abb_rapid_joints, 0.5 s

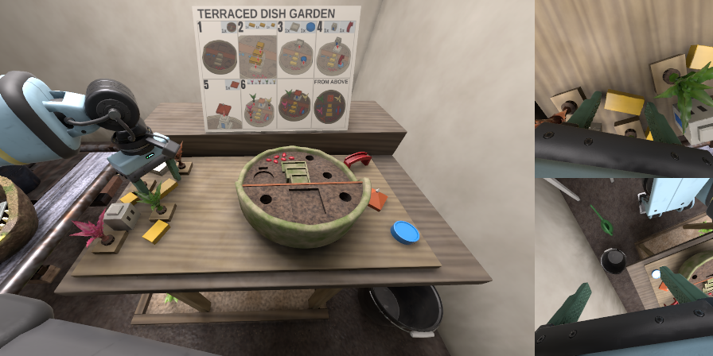R joints 62 141 9 107 150 -107 18, 276 -380 371, 0 0 -100, 0 100 0, 110. L joints 138 62 -100 110 -84 89 -63, 496 322 35, -1 0 -100, -93 36 1, 70. Torso joints 257. Base. Head 9 46. Camera 238 12 377, 69 11 -72, 16 -99 0
T_ROB_R: MoveAbsJ [62.1,141.3,9.4,106.7,149.6,-107.4,18.4], vmax, fine, tool0;
T_ROB_R: g_MoveTo 110.0;
T_ROB_L: MoveAbsJ [138.4,61.6,-100.0,110.3,-83.9,89.1,-63.0], vmax, fine, tool0;
T_ROB_L: g_MoveTo 69.6;
Set_torso [256.6];
Set_base [0.0,0.0,0.0];
Set_head [8.9,46.1];

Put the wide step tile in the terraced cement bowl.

T_ROB_L: MoveAbsJ [138.5,61.8,-100.0,110.7,-84.3,89.0,-62.7], vmax, fine, tool0;
T_ROB_L: g_MoveTo 46.6;
Set_base [-0.1,0.1,0.0];
